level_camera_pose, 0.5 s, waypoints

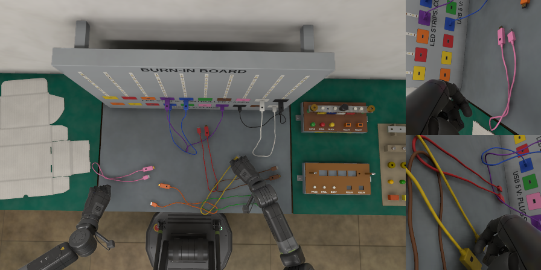R 181 1273 35, 23 90 36, -83 -1 55, 13, tips 18 27 106, 18 66 107, 6 43 74, -10 40 66, -21 39 60. L -395 1165 -78, -46 82 34, -59 0 -81, 17, tips 17 -25 106, 17 -69 108, 6 -43 74, -10 -40 66, -22 -39 60. Base. Camera 1275, 1 99 13, 100 -1 0
R545818259523590536417499555013t500500500i500500500m500500500r500500500l500500500 L401791230454582534441500419017t500500500i500500500m500500500r500500500l500500500 B500500500

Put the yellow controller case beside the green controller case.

R545819258524591535417500555004t500506500i501493500 L401791231454582534441500419017
